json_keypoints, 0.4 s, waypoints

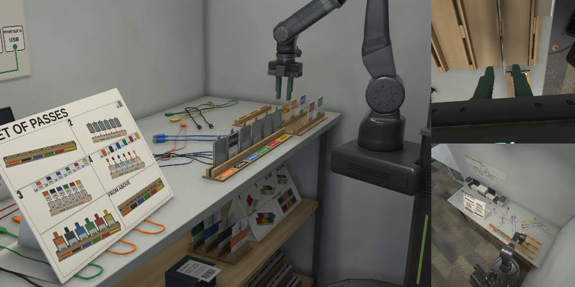R 389 103 1024, 1 2 -100, -96 -28 -1, 28. Base. Camera -723 1481 1413, 69 -65 -31, -69 -73 0
{"arm": {"points": [387.9, 100.5, 1143.8, 412.0, 109.4, 1024.2, 366.3, 95.9, 1023.5]}, "base": [0.0, 0.0, 0.000]}

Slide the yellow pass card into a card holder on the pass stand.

{"arm": {"points": [399.4, 77.2, 1133.5, 422.0, 83.7, 1013.4, 376.0, 71.0, 1013.6]}}
